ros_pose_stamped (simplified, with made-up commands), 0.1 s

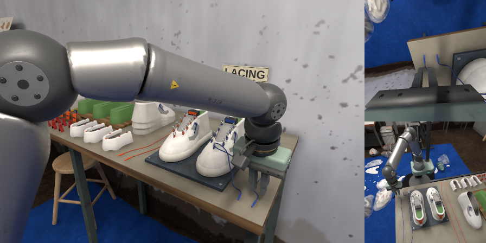R 527 -259 39, 21 -1 -98, 8 100 0, 12. Base. Camera 69 -349 374, 77 52 -36, 56 -83 0
pose: {position: {x: 0.5268, y: -0.2592, z: 0.0389}, orientation: {x: 0.040, y: 0.994, z: -0.003, w: 0.104}}
gripper: {position: 0.0125}
base: {forward: 0.0000, left: 0.0000, turn_left: 0.000}

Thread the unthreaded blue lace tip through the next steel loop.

pose: {position: {x: 0.5260, y: -0.2585, z: 0.0329}, orientation: {x: 0.039, y: 0.994, z: -0.003, w: 0.104}}
base: {forward: 0.0000, left: 0.0001, turn_left: 0.000}
